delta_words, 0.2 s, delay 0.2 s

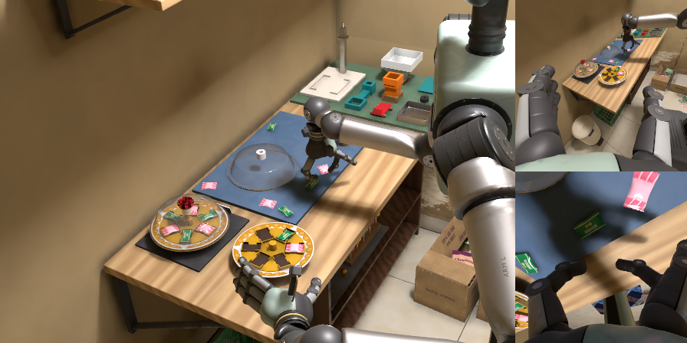R 104 1163 1623, 5 100 2, 85 -5 53, 39, tips 0 -29 129, 23 103 129, 0 28 131, -23 103 129. L -33 879 900, -13 22 97, 95 32 5, 126, tips 0 76 145, 23 -74 147, 0 -74 147, -23 -74 147. Camera 1230, -5 57 82, 100 8 0

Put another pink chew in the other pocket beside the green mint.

R right 10 down 16 away 97 tipaway 1 cw 16 close 1t500500500i500500501m500500500r500500501 L away 1
